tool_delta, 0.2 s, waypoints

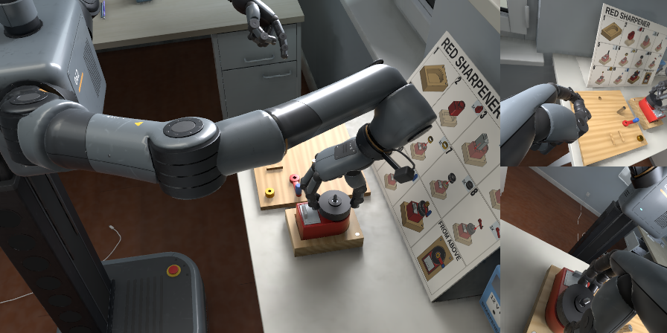R 103 719 612, 0 100 1, -99 0 13, 53, tips 17 9 124, 26 78 125, 6 78 125, -14 42 56. L -31 624 983, -19 58 -80, -94 -35 -4, 0, tips 35 -77 94, 30 -110 121, 6 -40 65, -13 -37 60. Base. Camera 1690, -5 71 70, 100 7 0

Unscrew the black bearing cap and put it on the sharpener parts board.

R500499501501500501501t500499500i500501500m500501500r500500500 L500500500500500500500t500500500i500500500m500500500r500500500 B500500500
